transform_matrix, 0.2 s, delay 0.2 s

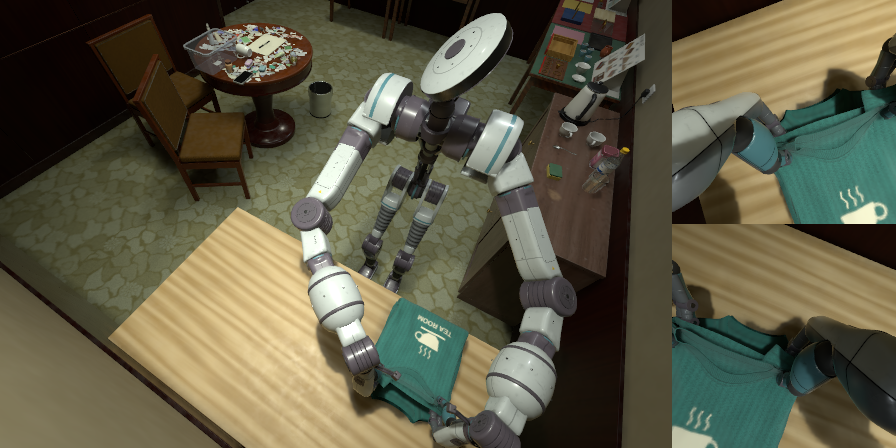R 740 187 903, -61 25 -75, 77 -1 -64, 1, tips 21 48 152, 29 69 154, 6 69 154. L 738 391 907, -62 -26 -74, -76 0 65, 6, tips 20 -43 153, 29 -69 154, 6 -69 154. Base. Camera 987 106 2012, -51 -25 -83, -50 87 5
right matrix: 0.171 0.770 -0.615 0.740 0.967 -0.012 0.254 0.187 0.188 -0.638 -0.747 0.903; gripper: 0.001; thumb: 0.021 0.048 0.152; index: 0.029 0.069 0.154; middle: 0.006 0.069 0.154
left matrix: 0.170 -0.763 -0.624 0.738 -0.966 -0.004 -0.259 0.391 0.195 0.646 -0.738 0.907; gripper: 0.006; thumb: 0.020 -0.043 0.153; index: 0.029 -0.069 0.154; middle: 0.006 -0.069 0.154
base: 0.000 0.000 0.000

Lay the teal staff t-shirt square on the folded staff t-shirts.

right matrix: 0.171 0.771 -0.614 0.752 0.967 -0.013 0.254 0.186 0.188 -0.637 -0.748 0.894; gripper: 0.000; thumb: 0.025 0.070 0.143; index: 0.029 0.053 0.148; middle: 0.006 0.063 0.151
left matrix: 0.170 -0.760 -0.627 0.749 -0.966 -0.005 -0.257 0.391 0.192 0.650 -0.735 0.899; gripper: 0.000; thumb: 0.024 -0.068 0.143; index: 0.029 -0.054 0.148; middle: 0.006 -0.063 0.151
